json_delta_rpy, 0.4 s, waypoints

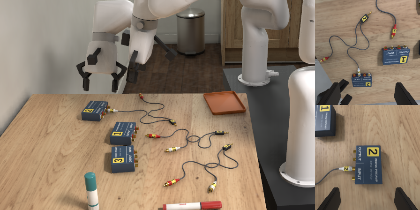R 631 -34 70, 12 45 -89, 97 -25 0, 89. L 505 90 168, 20 -5 -98, 26 96 0, 89. Camera 456 1450 718, -1 -90 -44, -100 3 -4

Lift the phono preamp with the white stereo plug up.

{"right": {"position": {"x": 3.8, "y": 14.2, "z": -27.5}, "rotation": {"roll": 0.1, "pitch": -0.1, "yaw": -0.1}}, "left": {"position": {"x": 0.0, "y": 0.1, "z": 0.1}}}
